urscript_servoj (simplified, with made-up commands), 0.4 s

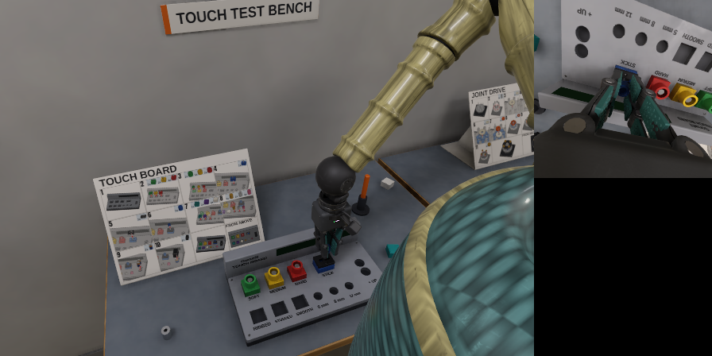R joints 124 30 32 135 -93 -44 100, 502 -145 117, 0 -2 -100, 16 99 -2, 16. Torso joints 741. Base. Camera 48 269 799, 70 -37 -61, -48 -88 -1
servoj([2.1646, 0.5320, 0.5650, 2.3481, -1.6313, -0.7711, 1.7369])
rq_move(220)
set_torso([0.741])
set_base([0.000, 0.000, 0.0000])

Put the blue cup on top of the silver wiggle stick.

servoj([2.1482, 0.5263, 0.5625, 2.3424, -1.6579, -0.7590, 1.7567])
rq_move(255)
set_base([0.000, 0.000, 0.0004])
